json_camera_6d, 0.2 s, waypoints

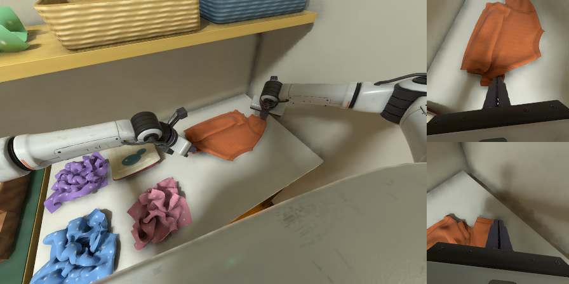R 255 -128 722, 23 15 96, 90 35 -27, 2. L -87 28 587, 29 25 92, 79 48 -38, 3. Base. Head -20 52. Camera 1311, 0 -61 -79
{"right": {"position": [0.255, -0.128, 0.722], "rotation": [0.380, -0.924, 0.050, 0.895, 0.353, -0.271], "gripper": 0.002}, "left": {"position": [-0.087, 0.028, 0.587], "rotation": [0.539, -0.841, 0.056, 0.791, 0.482, -0.376], "gripper": 0.003}, "base": [0.000, 0.000, 0.000], "head": [-0.347, 0.909]}

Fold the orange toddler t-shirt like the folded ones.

{"right": {"position": [0.258, -0.132, 0.707], "rotation": [0.380, -0.924, 0.050, 0.895, 0.354, -0.272], "gripper": 0.002}, "left": {"position": [-0.096, 0.019, 0.561], "rotation": [0.539, -0.840, 0.058, 0.791, 0.482, -0.376], "gripper": 0.001}, "base": [0.000, 0.000, 0.000], "head": [-0.348, 0.908]}
